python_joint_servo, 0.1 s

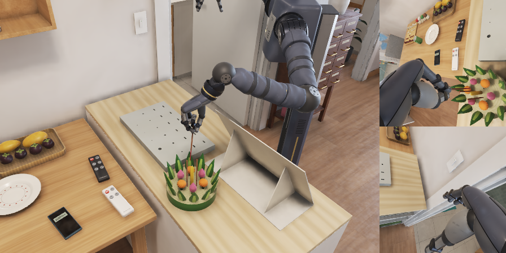R joints 145 56 -112 136 92 -78 78, 402 -181 455, 0 0 -100, 100 0 0, 96, tips 15 -12 123, 21 106 124, 4 106 125, -13 107 122, -28 104 102. L joints -11 70 33 95 68 -79 -21, 438 609 292, -7 25 -97, -98 15 11, 0, tips 14 -41 124, 23 -48 125, 6 -51 125, -10 -40 65, -22 -39 58. Torso joints 821. Base. Camera 412 1485 959, 4 -80 -60, -100 -6 2
right.servo_j([2.534, 0.974, -1.963, 2.368, 1.605, -1.357, 1.355])
right.gripper.move(0.096)
right.move_thumb(0.015, -0.012, 0.123)
right.move_index(0.021, 0.106, 0.124)
right.move_middle(0.004, 0.106, 0.125)
right.move_ring(-0.013, 0.107, 0.122)
right.move_little(-0.028, 0.104, 0.102)
left.servo_j([-0.193, 1.217, 0.581, 1.658, 1.183, -1.379, -0.367])
left.gripper.move(0.000)
left.move_thumb(0.014, -0.041, 0.124)
left.move_index(0.023, -0.048, 0.125)
left.move_middle(0.006, -0.051, 0.125)
left.move_ring(-0.010, -0.040, 0.065)
left.move_little(-0.022, -0.039, 0.058)
torso.move(0.821)
base.move(0.000, 0.000, 0.000)

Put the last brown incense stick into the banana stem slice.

left.servo_j([-0.174, 1.241, 0.532, 1.619, 1.216, -1.380, -0.358])
left.move_thumb(0.015, -0.042, 0.125)
left.move_index(0.023, -0.050, 0.125)
left.move_middle(0.006, -0.051, 0.124)
left.move_little(-0.021, -0.039, 0.058)
